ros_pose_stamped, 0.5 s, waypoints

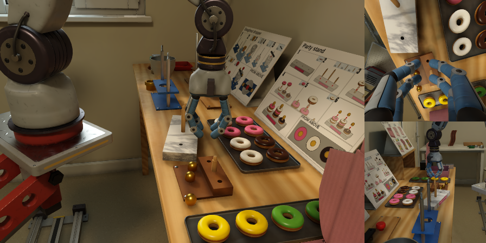R 499 -339 110, 1 1 -100, 56 -83 0, 16, tips 19 -16 147, 18 16 147, -18 15 146, -18 -16 147. Base. Camera -20 -662 402, 72 56 -41, 62 -79 2
pose: {position: {x: 0.4990, y: -0.3387, z: 0.1104}, orientation: {x: -0.956, y: -0.292, z: -0.006, w: 0.002}}
gripper: {position: 0.0158}
thumb: {thumb_x: 0.0188, thumb_y: -0.0162, thumb_z: 0.1469}
index: {index_x: 0.0184, index_y: 0.0156, index_z: 0.1469}
middle: {middle_x: -0.0184, middle_y: 0.0155, middle_z: 0.1465}
ring: {ring_x: -0.0184, ring_y: -0.0160, ring_z: 0.1467}
base: {forward: 0.0000, left: 0.0000, turn_left: 0.000}

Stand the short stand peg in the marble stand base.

pose: {position: {x: 0.4570, y: -0.3914, z: 0.0922}, orientation: {x: -0.956, y: -0.292, z: -0.002, w: -0.001}}
gripper: {position: 0.0155}
thumb: {thumb_x: 0.0188, thumb_y: -0.0157, thumb_z: 0.1465}
index: {index_x: 0.0184, index_y: 0.0155, index_z: 0.1469}
middle: {middle_x: -0.0184, middle_y: 0.0157, middle_z: 0.1466}
ring: {ring_x: -0.0184, ring_y: -0.0158, ring_z: 0.1463}
base: {forward: -0.0002, left: -0.0002, turn_left: 0.000}
